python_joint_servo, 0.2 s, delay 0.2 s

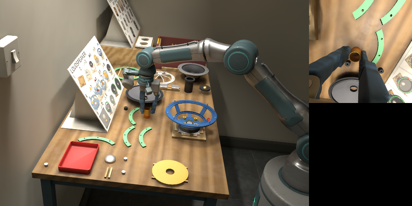R joints 0 46 63 0 71 70, 720 5 35, -1 0 -100, 94 34 -1, 28. Torso joints 15. Base. Camera 185 1121 762, 35 -80 -49, -90 -44 8
arm.servo_j([-0.007, 0.809, 1.098, 0.002, 1.238, 1.229])
arm.gripper.move(0.028)
torso.move(0.015)
base.move(0.000, 0.000, 0.000)

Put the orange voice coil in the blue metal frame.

arm.servo_j([-0.007, 0.799, 1.081, 0.002, 1.265, 1.229])
arm.gripper.move(0.023)
